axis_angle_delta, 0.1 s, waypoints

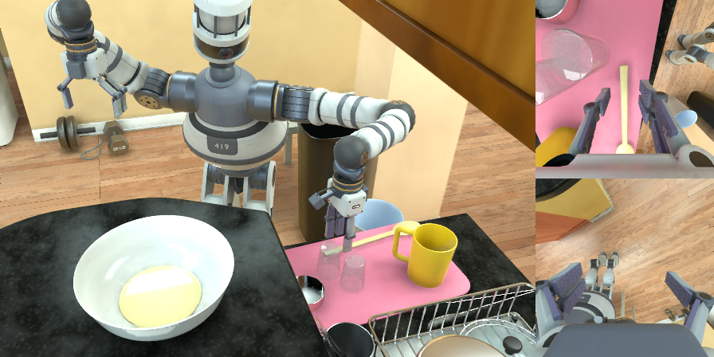R 345 -220 267, 0 0 -100, 0 -100 0, 120. L 409 383 47, 0 0 -100, -81 -59 0, 46. Camera 1294 408 830, -79 -18 -58, -22 98 0

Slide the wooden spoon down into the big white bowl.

right position: 0.0 0.0 0.0
left position: 0.1 -0.1 -0.8; rotation: -0.27 -0.96 -0.01 0.3
